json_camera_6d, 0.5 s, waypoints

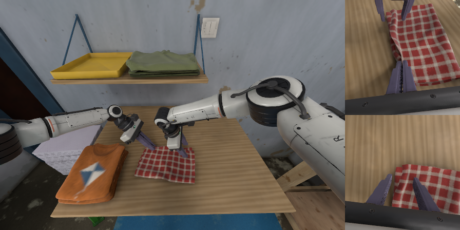R 65 177 591, 37 65 67, -10 74 -66, 56. L -104 170 608, 60 69 40, -16 60 -79, 3. Base. Head 0 40. Camera 1384, 0 -77 -64
{"right": {"position": [0.065, 0.177, 0.591], "rotation": [0.923, -0.179, -0.340, -0.100, 0.742, -0.663], "gripper": 0.056}, "left": {"position": [-0.104, 0.170, 0.608], "rotation": [0.783, -0.411, -0.467, -0.155, 0.597, -0.787], "gripper": 0.003}, "base": [0.000, 0.000, 0.000], "head": [-0.001, 0.700]}

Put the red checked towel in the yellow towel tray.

{"right": {"position": [0.065, 0.176, 0.593], "rotation": [0.924, -0.182, -0.337, -0.101, 0.734, -0.672], "gripper": 0.055}, "left": {"position": [-0.104, 0.170, 0.608], "rotation": [0.784, -0.407, -0.469, -0.155, 0.603, -0.783], "gripper": 0.006}, "base": [-0.001, 0.000, 0.000], "head": [-0.001, 0.700]}
